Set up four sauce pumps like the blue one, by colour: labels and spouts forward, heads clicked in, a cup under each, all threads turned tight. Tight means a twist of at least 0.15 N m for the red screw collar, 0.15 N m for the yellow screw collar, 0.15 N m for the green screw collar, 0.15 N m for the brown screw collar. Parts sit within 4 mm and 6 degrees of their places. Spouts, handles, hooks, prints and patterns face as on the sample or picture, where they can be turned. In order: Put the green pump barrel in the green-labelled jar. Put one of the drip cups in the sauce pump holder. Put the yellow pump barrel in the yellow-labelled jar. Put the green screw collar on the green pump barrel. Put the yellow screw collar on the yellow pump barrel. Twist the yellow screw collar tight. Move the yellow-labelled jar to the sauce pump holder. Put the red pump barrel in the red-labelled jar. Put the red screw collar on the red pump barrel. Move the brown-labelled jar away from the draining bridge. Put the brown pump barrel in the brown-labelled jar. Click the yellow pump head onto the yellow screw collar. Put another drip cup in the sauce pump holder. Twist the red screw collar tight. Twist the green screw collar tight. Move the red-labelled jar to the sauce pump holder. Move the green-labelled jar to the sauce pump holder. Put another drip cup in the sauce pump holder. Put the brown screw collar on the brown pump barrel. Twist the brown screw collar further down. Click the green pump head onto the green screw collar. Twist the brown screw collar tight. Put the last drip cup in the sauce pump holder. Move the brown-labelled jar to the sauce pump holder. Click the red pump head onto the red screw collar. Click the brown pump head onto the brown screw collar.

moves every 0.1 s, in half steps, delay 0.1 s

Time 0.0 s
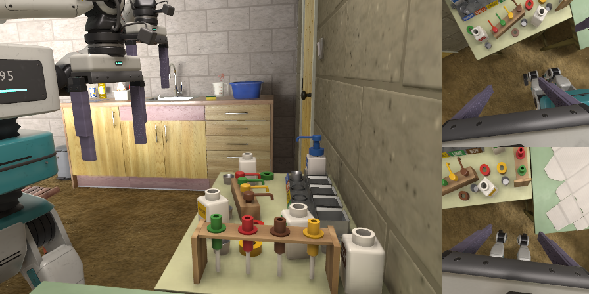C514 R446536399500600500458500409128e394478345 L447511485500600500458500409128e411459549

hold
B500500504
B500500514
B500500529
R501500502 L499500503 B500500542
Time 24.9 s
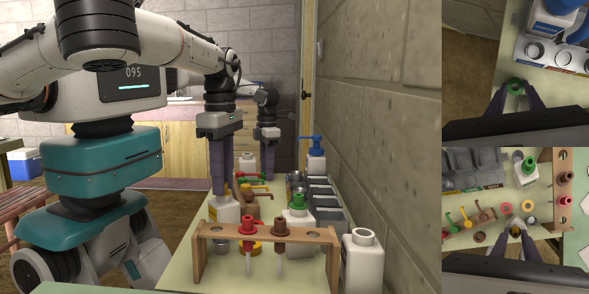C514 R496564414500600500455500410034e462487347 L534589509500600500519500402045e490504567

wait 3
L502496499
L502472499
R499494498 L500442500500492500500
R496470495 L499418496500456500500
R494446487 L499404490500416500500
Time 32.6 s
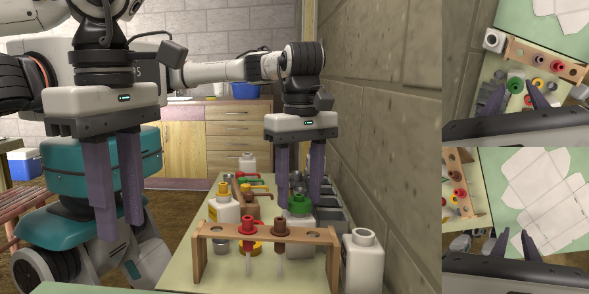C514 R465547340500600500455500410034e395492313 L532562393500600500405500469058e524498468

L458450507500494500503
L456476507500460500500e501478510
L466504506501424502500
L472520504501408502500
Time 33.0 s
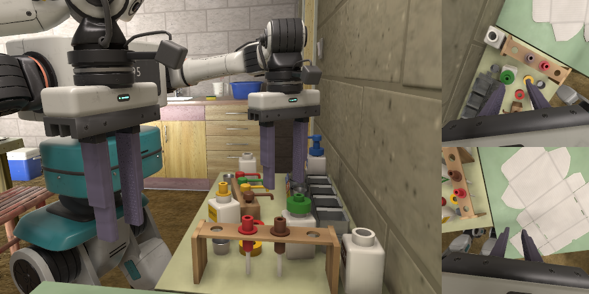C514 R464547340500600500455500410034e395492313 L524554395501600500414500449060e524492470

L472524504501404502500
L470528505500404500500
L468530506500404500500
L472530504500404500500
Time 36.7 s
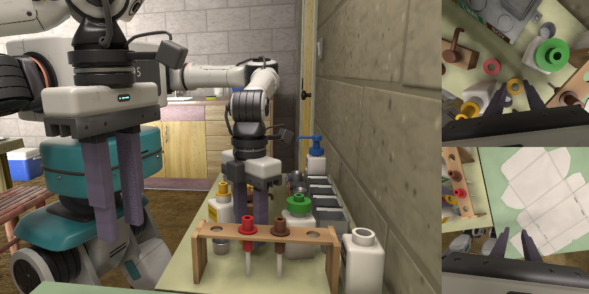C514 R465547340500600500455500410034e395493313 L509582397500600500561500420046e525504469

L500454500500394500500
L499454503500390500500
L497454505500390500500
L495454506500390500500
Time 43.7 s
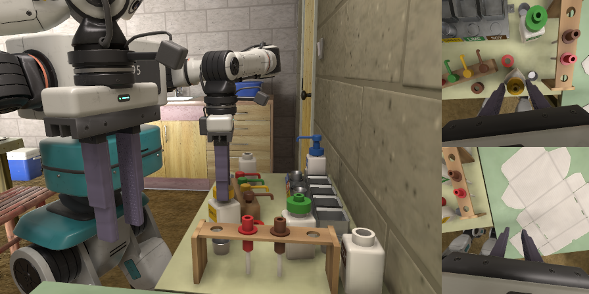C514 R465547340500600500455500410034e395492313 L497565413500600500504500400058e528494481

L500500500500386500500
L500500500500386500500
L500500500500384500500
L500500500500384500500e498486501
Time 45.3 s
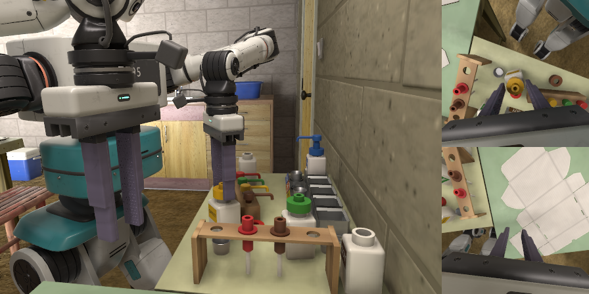C514 R465547340500600500455500410034e395493313 L496565414500600500468500595058e526484481

L500500500500434500500
L500500500500476500500
hold
hold
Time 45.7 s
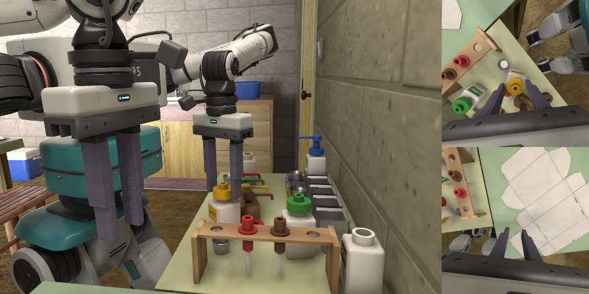C514 R465547340500600500455500410034e395492313 L497565413500600500425500566052e525481481

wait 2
L498500501500500500491
hold
L500500500
hold
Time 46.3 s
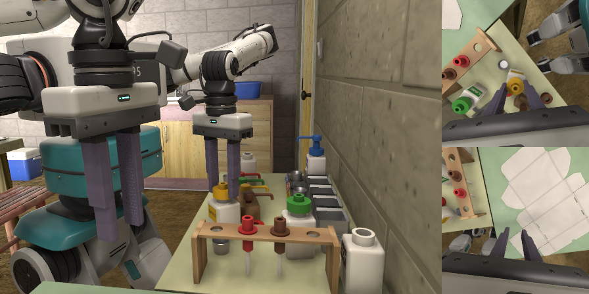C514 R465547340500600500455500410034e395492313 L496565414500600500425500567045e525481481

L500500500500510500500
L500502500500550500500
L500506500500594500500
L500508500500612500500
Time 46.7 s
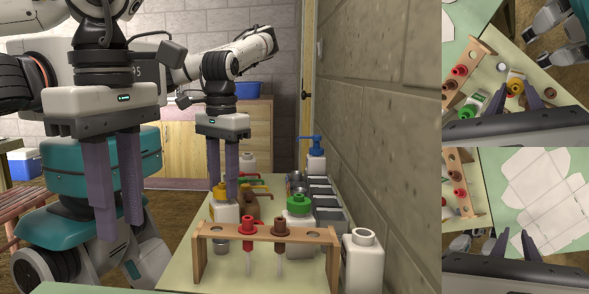C514 R465547340500600500455500410034e395492313 L496565413500600500446500584045e526482481

L500510500500616500500
L501510502500616500500
L501510502500616500500e503512501
L501510502500618500500
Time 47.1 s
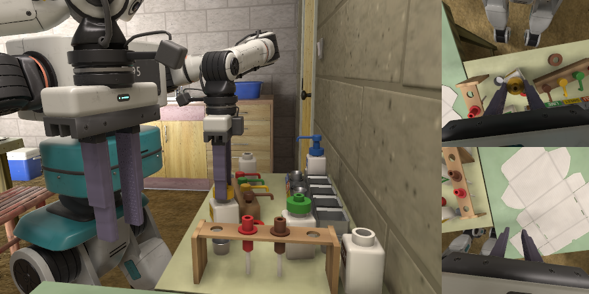C514 R464547340500600500455500410034e395492313 L496565413500600500530500595045e527486481

L501510502500618500500
L501510502500616500500
L501510502500616500500
L501510502500616500500
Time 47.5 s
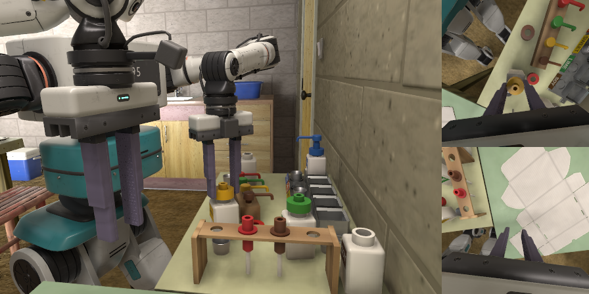C514 R464547340500600500455500410034e395492313 L496565413500600500589500546045e527488481

L501510502500618500500
L501510502500618500500e503512503
L501510502500616500500e503510501
L503510501500616500500e503512501
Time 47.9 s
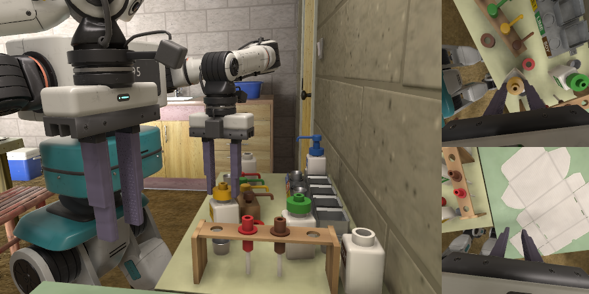C514 R465547340500600500455500410034e395492313 L496565413500600499586500450045e528491482

L503510501500618500500e499508498
L503510501500616500500e499508498
L503510501500616500500e503516501
L503510501500616500500e502514499
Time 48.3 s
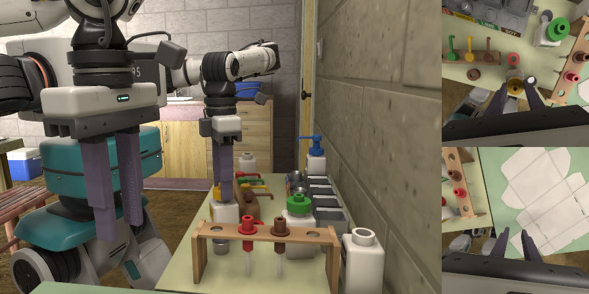C514 R464547340500600500455500410034e395493313 L496566413499600500515500401045e528492482

L503510501499616498500
L503510501499618498500
L503510501500618500500
L503510501500616500500
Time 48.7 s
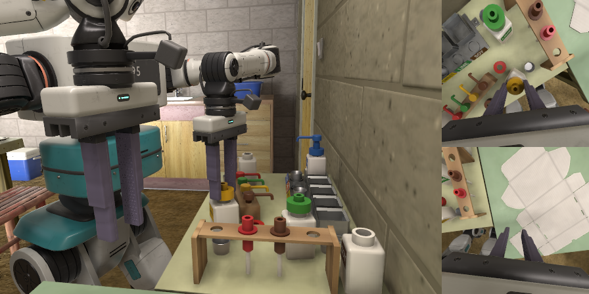C514 R464547340500600500455500410034e395492313 L496566413500600500432500426045e528494481

L503508501500616500500
L502506499500616500500
L502504499500608500513
L502504499500568500500
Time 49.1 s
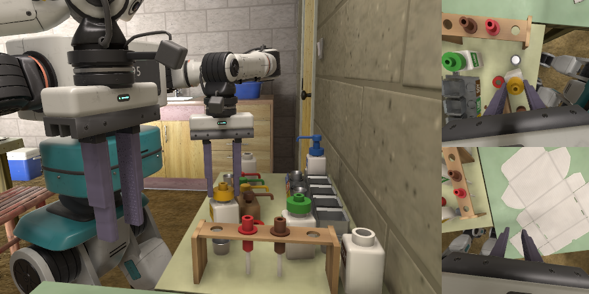C514 R465547340500600500455500410034e395492313 L496566413500600500400500505045e528496481

L500504500500524500500
hold
hold
hold
L500498500500450500500e501490504
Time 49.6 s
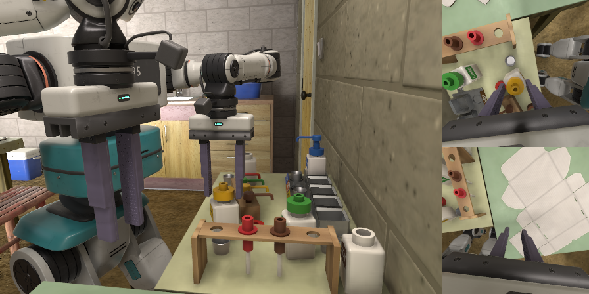C514 R465547340500600500455500410034e395492313 L496566413500600500403500525058e528497481

L500498500500400500500
L502498499500386500500
L502500499500384500500
L500498500500382500500e498488501
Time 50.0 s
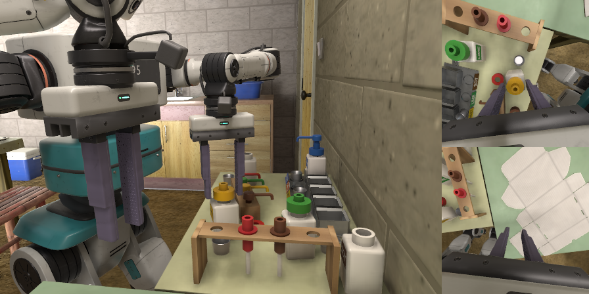C514 R465547340500600500455500410034e395492313 L496566413500600500406500467058e528496481

L500500500500384500500
L500500500500384500500
L500500500500384500500
L500500500500384500500
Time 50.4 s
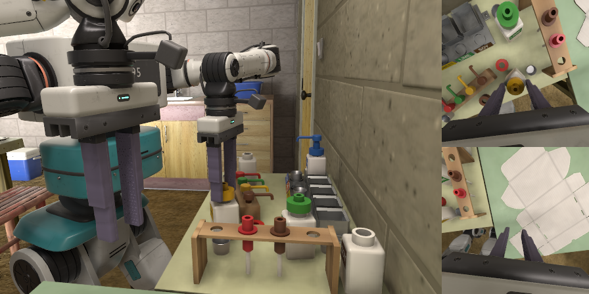C514 R465547340500600500455500410034e395493313 L497566413500600500467500406058e528494481

L500500500500384500500
L500500500500384500500e497484499
L500500500500384500500
L500500500500384500500
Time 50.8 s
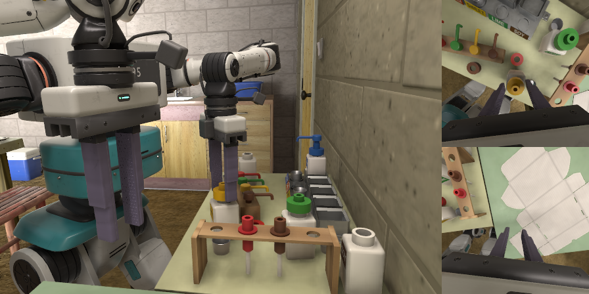C514 R465547340500600500455500410034e395492313 L496566413500600500553500415058e528492481

L500500500500384500500
L500500500500382500500
L499500498500382500500
L500500500500384500500
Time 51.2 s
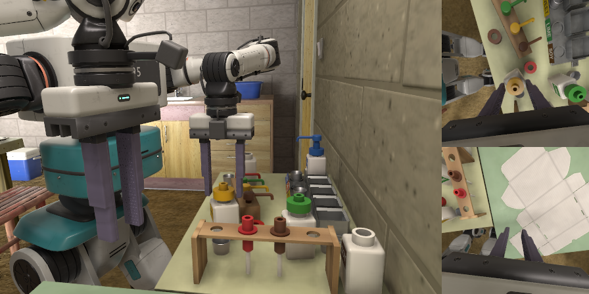C514 R465547340500600500455500410034e395492313 L496566413500600500599500488058e527490481

L500500500500384500500e496480499
L500500500500384500500
L500500500500384500500
L500500500500384500500
